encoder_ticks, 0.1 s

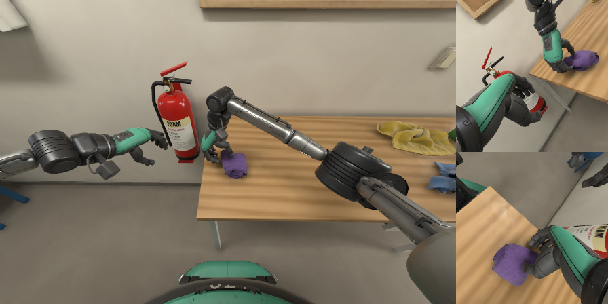R joints 68 10 -65 79 63 -94 -35, 479 18 886, 5 -47 -88, -6 88 -47, 42, tips 15 18 124, 21 75 125, 4 76 125, -13 76 122, -28 78 110. L joints 88 92 -98 134 56 -27 29, 438 222 951, 25 -15 -96, -83 48 -29, 44, tips 15 -18 124, 21 -77 125, 4 -76 125, -12 -77 121, -27 -78 109. Torso joints 266. Base. Head 0 43. Camera 126 0 1317, 66 0 -75, 0 -100 0
2816,2166,1307,2946,2763,983,1654,42,15,18,124,21,75,125,4,76,125,-13,76,122,-28,78,110,3050,3094,931,3574,2684,1740,2378,44,15,-18,124,21,-77,125,4,-76,125,-12,-77,121,-27,-78,109,266,0,0,2048,2047,2537

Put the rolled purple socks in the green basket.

2801,2200,1348,2983,2795,999,1647,49,15,14,124,21,79,125,4,80,125,-13,80,122,-28,82,110,3050,3094,931,3574,2684,1740,2378,44,15,-17,125,21,-77,125,4,-76,125,-12,-77,121,-27,-78,109,266,0,0,2048,2047,2537
